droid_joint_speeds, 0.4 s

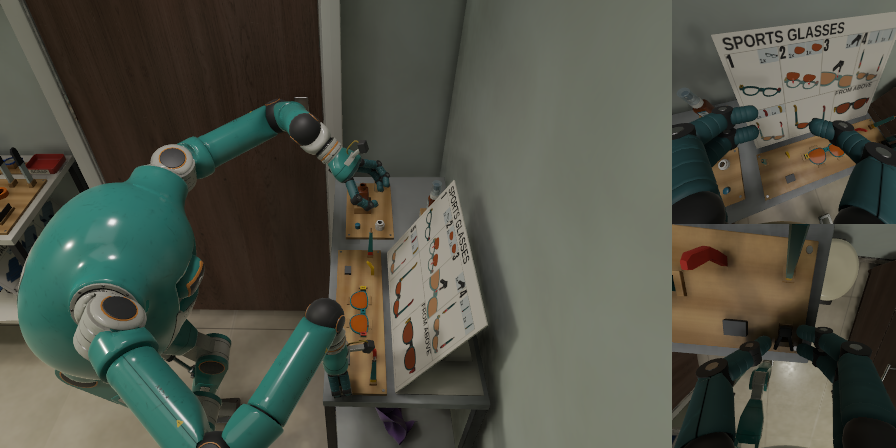R joints 86 68 -49 112 80 -94 144, 511 -215 29, 11 2 -99, 12 -99 0, 27, tips 0 -23 145, 12 22 146, -12 22 147. L joints 104 68 -43 116 -116 79 -40, 608 116 269, 74 -28 -61, -36 -93 1, 51, tips 0 34 131, 12 -33 132, -12 -34 132. Torso joints 368. Camera 529 -755 1010, -2 72 -69, 100 1 -2

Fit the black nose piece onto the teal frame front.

[0.00, 0.00, 0.00, 0.00, 0.00, 0.00, 0.00, 0.88, 0.000, 0.007, 0.000, 0.000, -0.010, 0.000, 0.000, -0.011, 0.000, 0.00, 0.00, 0.00, 0.00, 0.00, 0.00, 0.00, 0.60, 0.000, 0.000, 0.000, 0.000, 0.000, 0.000, 0.000, 0.000, 0.000, 0.000]
